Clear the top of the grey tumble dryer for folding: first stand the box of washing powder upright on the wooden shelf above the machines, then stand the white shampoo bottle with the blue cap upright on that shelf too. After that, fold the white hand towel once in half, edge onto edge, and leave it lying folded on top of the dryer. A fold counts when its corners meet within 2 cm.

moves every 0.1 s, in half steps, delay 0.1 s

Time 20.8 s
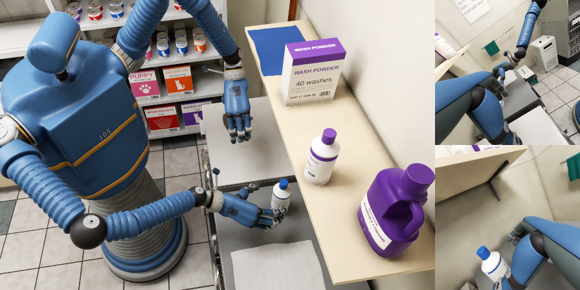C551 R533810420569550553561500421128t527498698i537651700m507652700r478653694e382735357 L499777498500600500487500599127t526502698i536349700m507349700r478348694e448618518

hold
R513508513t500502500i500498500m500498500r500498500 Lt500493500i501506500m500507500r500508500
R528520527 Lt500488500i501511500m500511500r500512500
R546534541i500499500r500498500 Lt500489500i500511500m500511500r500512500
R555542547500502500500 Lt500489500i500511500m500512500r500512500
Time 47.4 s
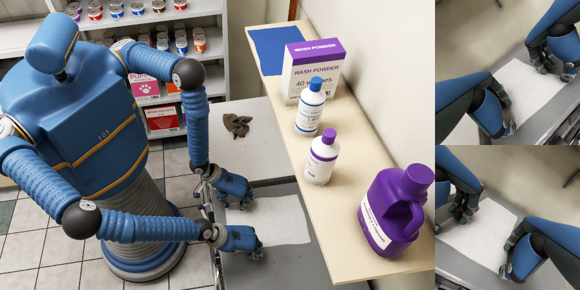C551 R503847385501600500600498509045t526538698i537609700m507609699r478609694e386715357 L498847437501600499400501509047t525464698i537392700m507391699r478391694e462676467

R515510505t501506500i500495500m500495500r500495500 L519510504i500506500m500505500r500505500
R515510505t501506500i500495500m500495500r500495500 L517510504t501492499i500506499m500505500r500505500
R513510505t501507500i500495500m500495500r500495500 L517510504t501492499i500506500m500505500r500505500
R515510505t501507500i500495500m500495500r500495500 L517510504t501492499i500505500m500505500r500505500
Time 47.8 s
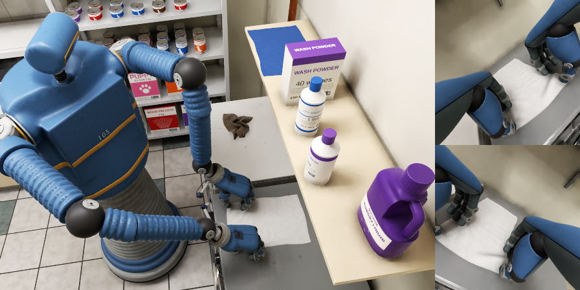C551 R506847386501600500600499509035t526541698i537601700m507602699r478602694e387717360 L502848437501600499400501509037t526462698i537401699m507398699r478398694e463676468

R515510505t501508499i500495500m500495500r500495500 L517510502i500504500m500505500r500505500
R513512505t500508499i500495500m500495500r500495500 L515510503t500493500i500505500m500505500r500505500
R511512504t500507499i500495500m500495500r500495500 L513510503i500505500m500505500r500505500
R507510503i500495500m500495500r500495500 L511510504t501491500i500505500m500505500r500505500
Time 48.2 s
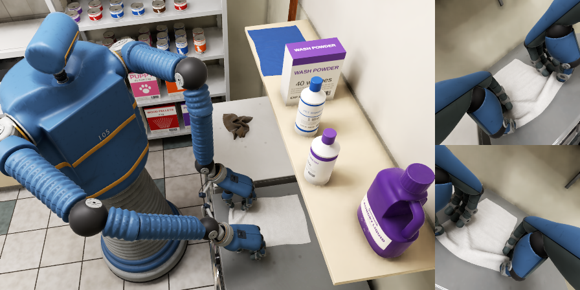C551 R509848386501600500600499509022t526547698i537595700m507595699r478596694e388719361 L504848437501600499400501509028t526460699i537407700m507405699r478405694e464676468

Rt501505500i500495500m500495500r500495500 Lt501490499i500506500m500505500r500505500
Rt501505500i500495500m500495500r500495500 Lt501489499i500505500m500505500r500505500
Rt501506500i500495500m500495500r500495500 Lt501489499i500506500m500505500r500505500
R497504503t501507500i500494500m500495500r500495500 L499504504i500506500m500505500r500505500
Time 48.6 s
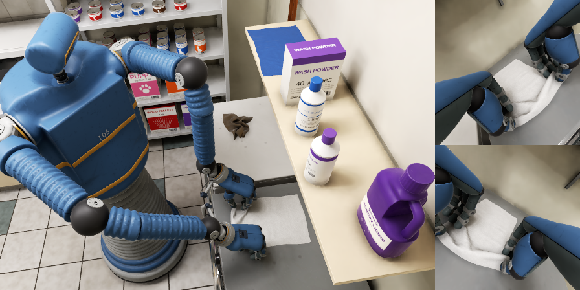C551 R510847386501600501600498509013t526550698i537589700m507589700r478589694e389719362 L505847437501600499400501509016t526455699i537414700m507411700r478411694e464676469

R497494503t501507500i500494500m500495500r500495500 L499494504t501491499i500506499m500505500r500505500
R497478503t500507500i500494500m500495500r500495500 L499476504t500492499i500504499m500505500r500505500
R495456503t500507500m500495500r500496500 L498454502t500493500m500505500r500504500
R493436504t500507500i500497499r500497500 L496438501t500495500
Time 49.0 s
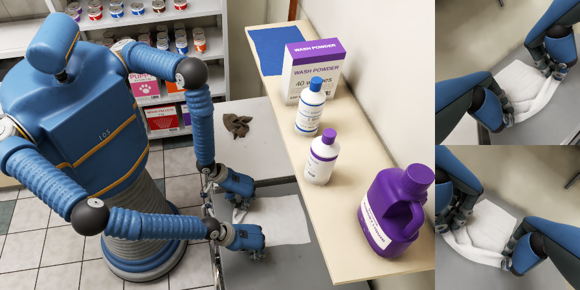C551 R511847386502600500600498509000t526557699i537583701m507582700r478583694e388716361 L506846437502600499400502509000t527445698i537420699m507417700r478417694e463674469

R493430504t501508499 L494434501t500495500
R491440504t501504499i500496499 L494444501t500494500
R493458504t501512497i500490497m500498499 L498460500t500494500
R495474503t502520493i499485495m500495497 L500476500t500494500
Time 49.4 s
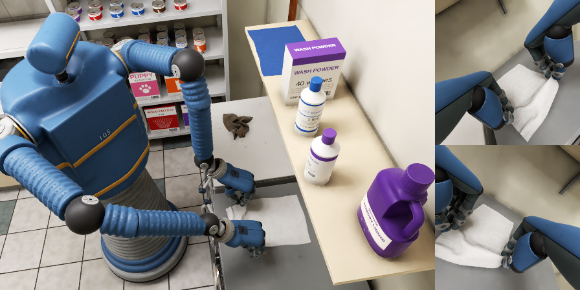C551 R510837386503600500600497509000t526560699i537584701m507580700r478581694e387709359 L505837437503600499400503509000t526440698i537419700m507420700r478419694e460666470

Rt503527490i499482493m501494496 Lt500496498i500499499m500497499r500496500
R495492503 L498494500t500499499i500498500m500496500
Rm501497499 Lt500497499i500500499m500497500r500497500
Lt500495499i500503499m501500500
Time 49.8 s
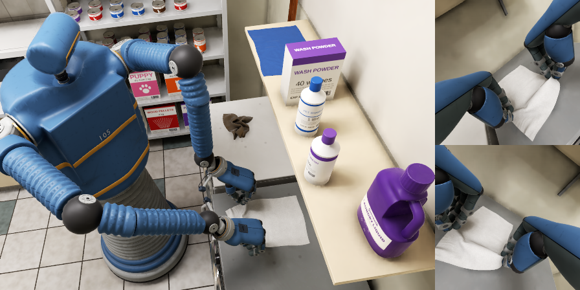C551 R510835386503600500600497509000t525563698i539584701m508577697r478581694e387708359 L506835437503600499400503509000t526437698i537416700m507417699r478415694e459664470

Ri497482493 Lt501488496i499507497m500503498
Lt501494498i499504498m500501499
Lt500499499i500502499m500499500
Lt501499500m500499501
hold
R494496501504504499500 L494498499500496500500t501501500i500499500m500497501r500497500
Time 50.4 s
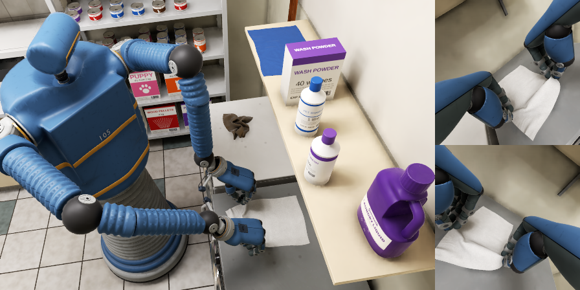C551 R510835386503600501600497509000t525564698i537585701m508577698r478581694e387708359 L506835437503600499400503509000t526436697i537416700m507417699r478415694e459664470

R494496499513510501500 L489500496500494500500t500512501i500488501m500486501r500488501
R495498497519516502500 L486504493500490500500t500525501i500478501m500481500r500477501
R495498495523518503500 L483506489500488500500t500525500i500474500m500477500r501482499
R495496495523516501500 L483506489502486500500m500484500r501489499
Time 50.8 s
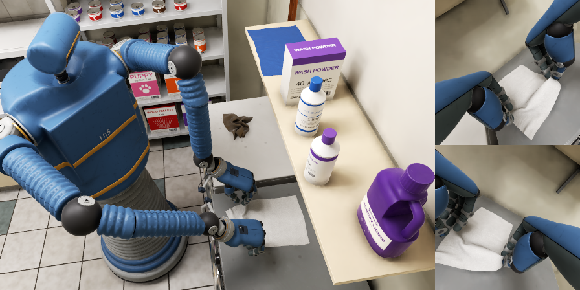C551 R510835386502600507600498503000t525564698i537585701m508577698r478581694e385711357 L505836436503600499400503505027t526453699i537399700m507401699r478398695e458665468

R493496495521514502500 L483506489502486500500m500489500r500491499
R494496499516512500500 L483508489502488500500e491524479
L484508491500488500500e506526490
L486512493500488500500e516530499
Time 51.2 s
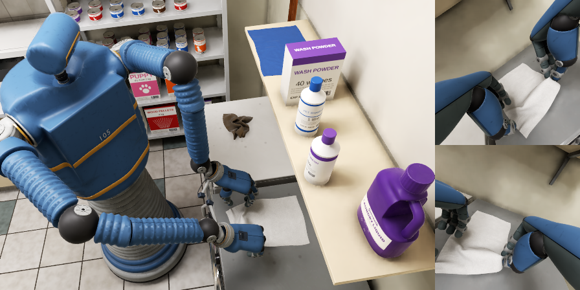C551 R510835386502598518600499495000t525564698i537585701m508576698r478581694e383715354 L502837434503600500400503498051t526464698i537387700m507386699r478386693e455667465

L489514494500486500500e523532503
L490516494500488502500e523536503
L492520493500488500500
L493522495500488500500
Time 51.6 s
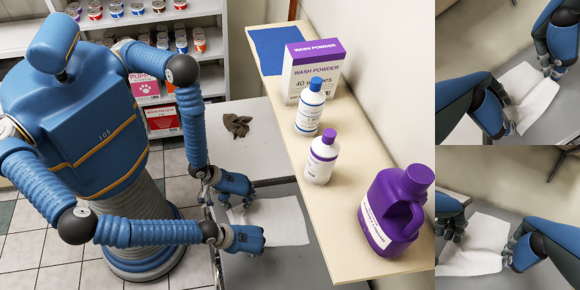C551 R510835386502598519600499494000t525564698i537585701m508576698r478581694e382715354 L501839433503600501400503491052t526464698i537387700m507386699r478386693e457670465

L495524495500488500500
L497522497500490500500
L498522498
L500518500
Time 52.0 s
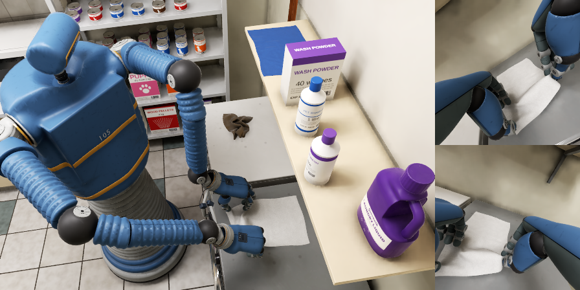C551 R510835386502598519600499494000t525564698i537585701m508576698r478581694e383715354 L500844432503600501401503484052t526464698i537387700m507386699r478386693e458675463

L498516502
L498516502
L498514500
L498512500
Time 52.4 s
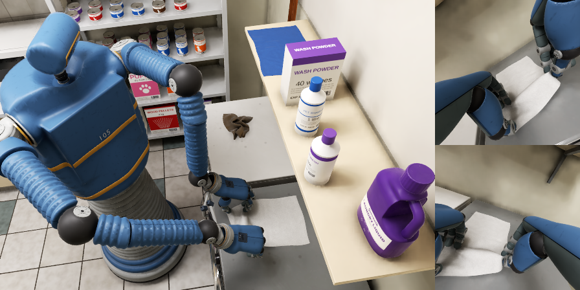C551 R510835386502598519600499494000t525564698i537585701m508576698r478581694e383715354 L500847432502600501401503483052t526464698i537387700m507386699r478386693e458678462

hold
L497508503
hold
Lt502501501
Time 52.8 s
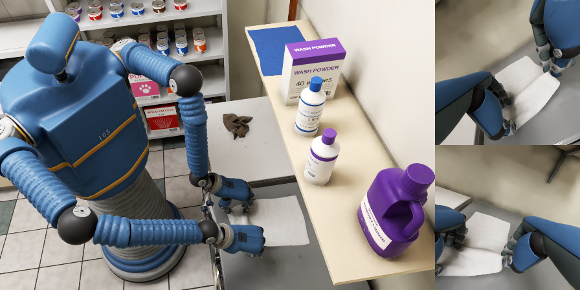C551 R510835386502598519600499494000t525564698i537585701m508576698r478581694e383715354 L500848432502600501401502483051t525464697i537387700m507386699r478386693e459678463

hold
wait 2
R497496505 Lt503501501
hold
R499496504
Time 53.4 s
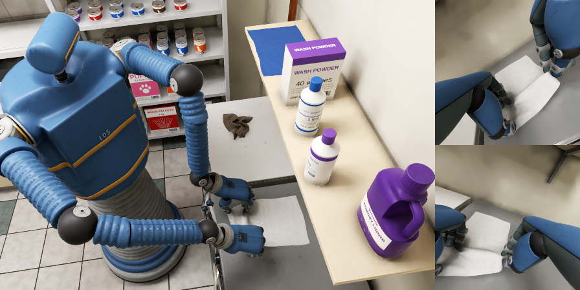C551 R510835386502598519600499494000t525564698i537585701m508576698r478581694e383715354 L501847432501600501401501483051t525464698i537387700m507386699r478386693e459678463

hold
hold
hold
L501508504t502496500i500505500m500504500r500503500
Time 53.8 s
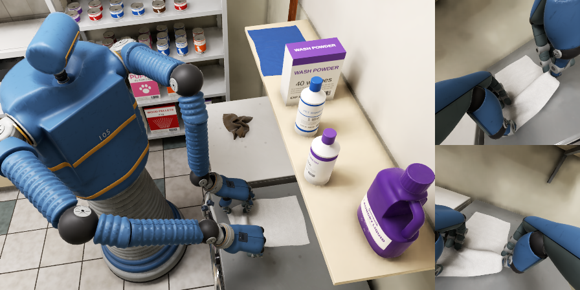C551 R510835386502598519600499494000t525564698i537585701m508576698r478581694e383715354 L501847432501600501401501484051t526464698i537387700m507386699r478386693e459678463

L507508505t501494500m500505500r500504500
L511508506i500505500m500505500r500504500
L516510507t501493500i500505500m500505500r500504500
L516510507t501493499i500505500m500505500r500504500
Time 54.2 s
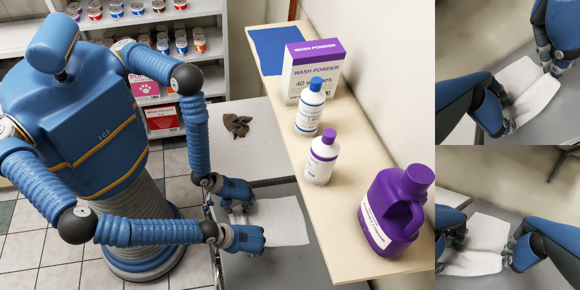C551 R510835386502598519600499494000t525564698i537585701m508576698r478581694e383715354 L502847432501600501401501483044t526462699i537392700m507392699r478390693e460678464

L516510509t501493499i500505500m500505500r500504500
L516510509t501493499i500505500m500505500r500504500
L516510509i500505500m500505500r500504500
L516510507i500505500m500505500r500504500
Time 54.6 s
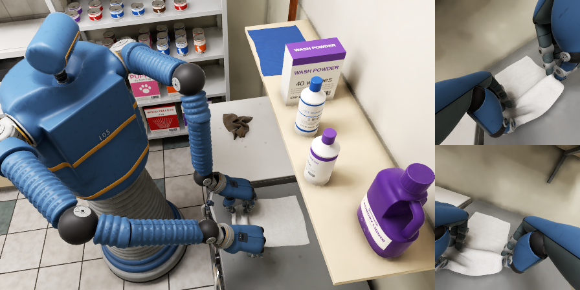C551 R510835386502598519600499494000t525564698i537585701m508576698r478581694e383715354 L505848432501600500401501483032t526457698i537400700m507399699r478396693e461679465

L514510507t501495500i500505500m500505500r500504500
L512510508i500505500m500505500r500504500
L510510508t501494500i500505500m500505500r500504500
Lt501493500i500505500m500505500r500504500
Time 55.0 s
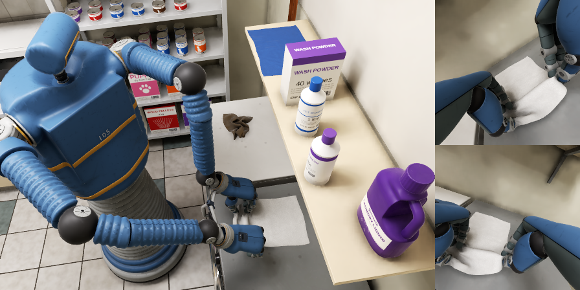C551 R510835386502598519600499494000t525564698i537585701m508576698r478581694e383715354 L507848432501600500401501483025t526457698i537407700m507405700r478401693e462679466

L504510507t501492500i500505500m500505500r500504500
Lt501496500i500505500m500505500r500504500
Li500506500m500505500r500504500
Lt501498499i500506500m500505500r500504500
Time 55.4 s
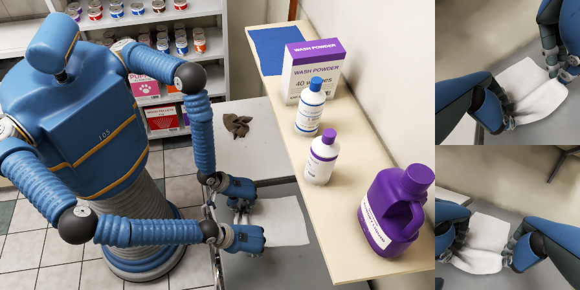C551 R510835386502598519600499494000t525564698i537585701m508576698r478581694e383715354 L507847433501600500401501483016t526454699i537413700m507412700r478406693e462679466

Li500506500m500505500r500504500
Li500505500m500505500r500504500
Lt501495499i500502499m500500499r500506500
Lt501486498i499506498m500502499r500509500
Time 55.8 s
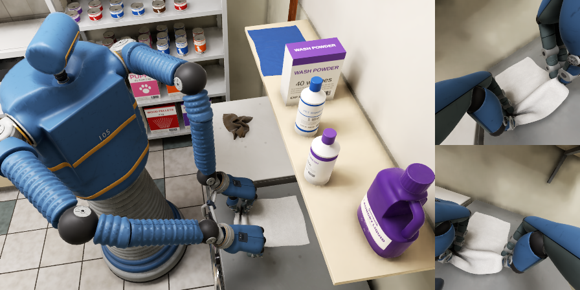C551 R510835386502598519600499494000t525564698i537585701m508576698r478581694e383715354 L508848433501600500401501483009t526454698i537421699m507417699r478412693e462679466

L499508506t502478495i499508497m500504498
L499500506501502496500t503474493i499508496m500506497
L497490507501506496500t503477493i500509496m500506498
L496474509502514498500
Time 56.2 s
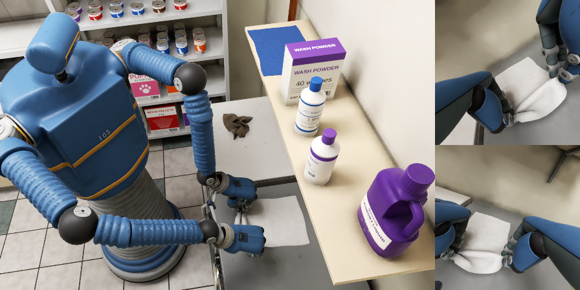C551 R511835386502598519600499494000t525564698i537585701m508576698r478581694e383715354 L508848433502600501401502484000t524444697i536427697m507422697r478419693e462679465

L495458507500524498500t505479494
L495442507500534498500m501503499
L493438508500538500500t505480494
L493444508500536500500m501504499
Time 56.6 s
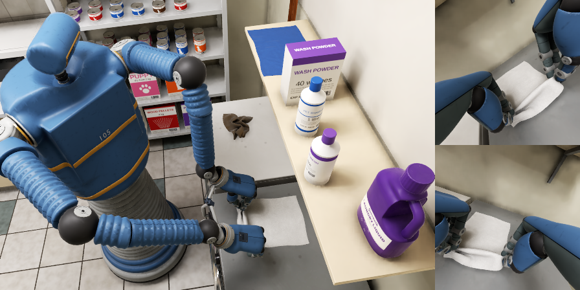C551 R510835386502598519600499494000t525564698i537585701m508576698r478581694e383715354 L508840434503600500400503501000t524442697i537428697m508422698r478419693e462671469

L493454506500530502500
hold
L497484503500510500500m500504498
hold
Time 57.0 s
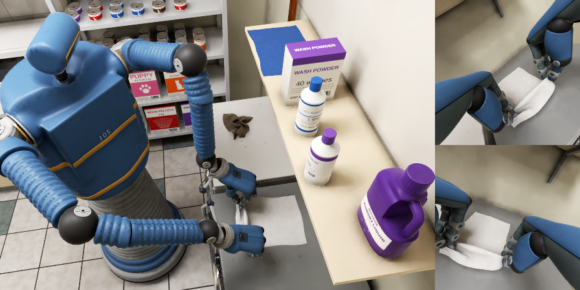C551 R511835386502598519600499494000t525564698i537585701m508576698r478581694e383715354 L507835434503600500401503514000t524442697i537428697m508423698r478419693e463665473

R495496503
hold
hold
hold
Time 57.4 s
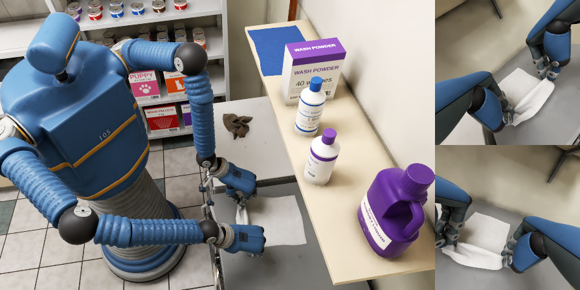C551 R510835386502598519600499494000t525564698i537585701m508576698r478581694e383715354 L507835434503600500401503515000t524442697i537428697m507423698r478419693e463665474

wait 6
R495472503 L496474501
R493448504 L494450501
R484420503498498498500 L484420501
R473402508496496499500 L472404504
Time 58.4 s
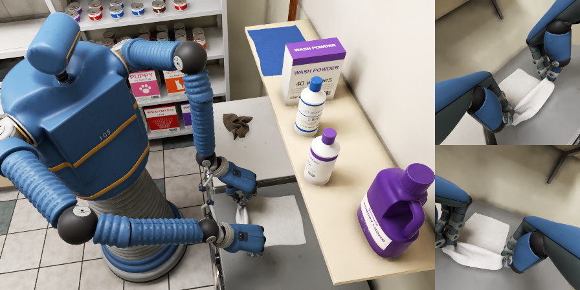C551 R510831386502598519600499494000t525564698i537585701m508576698r478581694e382710353 L507831434503600500401503515000t524442697i537428697m507423698r478419693e461659475

R459392509491494498500 L456394506
R447386512489492496500e467404479 L442390509502500498500
R437384512489490496500e463400480 L434388508
R434386515489488496500e454406479 L428388510503500495500
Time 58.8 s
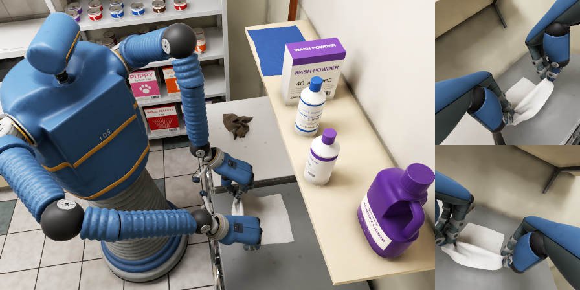C551 R506817387504599516600497497000t525564698i537585701m508576698r478581694e378697350 L502816435504600499401504515000t524442697i537428697m507423698r478419693e454648477

R431386513489488496500e450414478 L426388510
R432386515489488496500e446422479 L427390512503500497500
R429388514487488499500e443424482 L427390512502500498500e406418531
R431388513487488499500 L429390512502500498500e434424555
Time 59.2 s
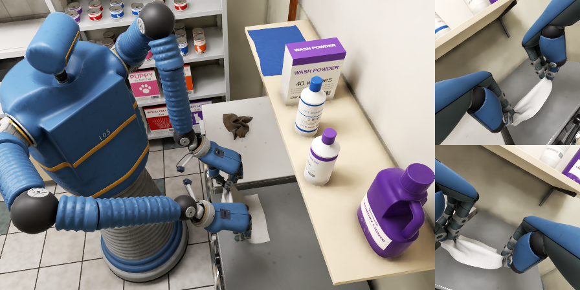C551 R495796388508599509600492504000t525564698i537585701m508576698r478581694e366675346 L489796436507600499401507514000t524442697i537428697m507423698r478419693e434628482

R436390516487488499500 L431390513502500498500e443428566
R449398517489488498500 L446396514e447436565
R490426521493490497500 L487426515502500498500e471460545
R535462519495494497500 L534460515503500497500
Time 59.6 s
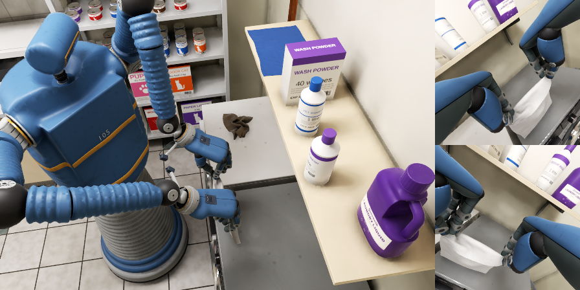C551 R486780390510599503599490510000t525564698i537585701m508577698r478581694e359665344 L480781438509600500401509514000t524442697i537428697m507423698r478419693e426619490

R571498517497498497500 L571498515503500495500
R590522517499500496500 L592520517
R592538517501500494500 L594538516501500496500
R588550518502500491500 L588550518501500494500
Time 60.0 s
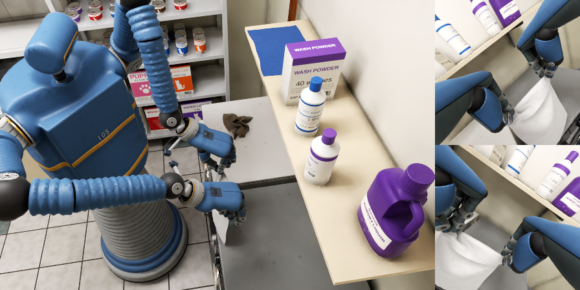C551 R496778392511599501599489513000t525564698i537585701m508577698r478581694e367667350 L490778440511599501402511515000t524442697i537428697m507423698r478419693e431619493

R583564516502500489500 L582566517500500490500
R581578515502500489500 L579580515500500490500
R581590513500500490500e575608533 L581590513500500490500e587596448
R582596511499500488500 L583596513500500490500e585602450
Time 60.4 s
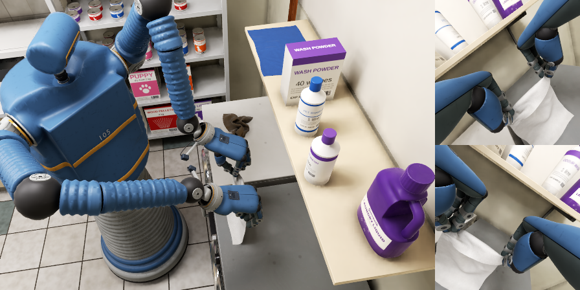C551 R511789394514599502598486513000t525564698i537585701m508577698r478581694e378679355 L504789443515599502402514515000t524442697i537428697m507423698r478419693e444630488

R582598511499500488500 L583598513500500490500
R581596513501500487500 L581596513500500490500
R574598512501502487500 L574598512500500490500
R564598511 L564600511498500490500
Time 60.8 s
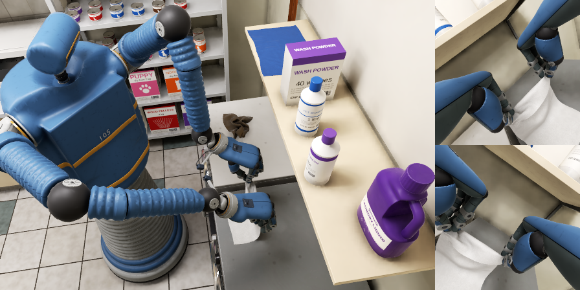C551 R525805396518598503597482513000t525564698i537585701m508577698r478581694e389695362 L518805444518598503403518515000t524442697i537428697m507423698r478419693e457645483

R528596504499502496500e538604541 L526598507498500498500
R485590497497502505500e519578520 L484590500497500507500
R443574490496500511500 L439574493497500513500
R412560489495500515500m500497498 L413558486496500517500
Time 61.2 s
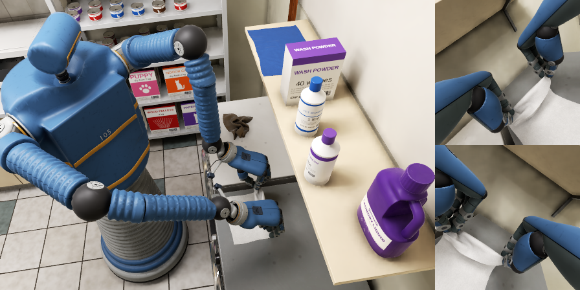C551 R530819397518598503598482513000t525564698i537585701m508577698r478581694e393705366 L524820446518598502403518515000t524442697i537428697m507423698r478419693e464656481

R401546489496500517500 L403546487496500517500
R402540491496502517500 L407538488498500517500
R415534494498502517500 L420534489498500517500
R427530496497500515500 L437526491499500515500
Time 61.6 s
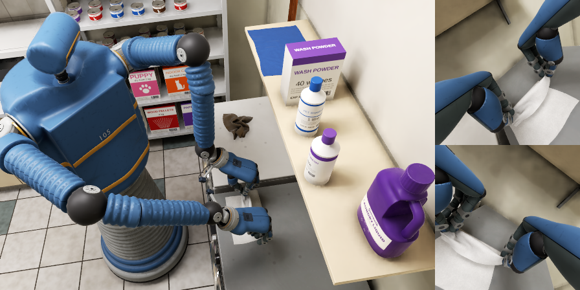C551 R517828394510600501599490513000t525564698i537585701m508576698r478581694e390704363 L509829443509600500402509515000t524442697i537428697m507423698r478419693e465661479

R450518497 L458516495498500511500
R469508501499500506500
L488500501
hold
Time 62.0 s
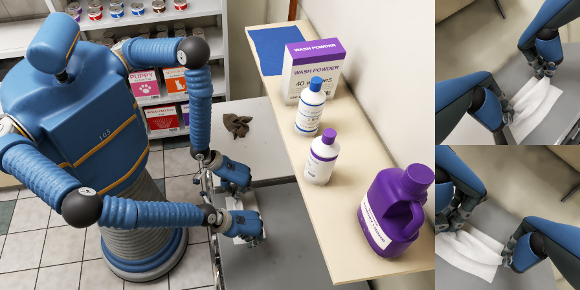C551 R509833393504600500599496513000t525564698i537585701m508576698r478581694e388702361 L501832442503600499401504515000t524442697i537428697m507423698r478419693e466662478

L496498501
hold
hold
R492496502
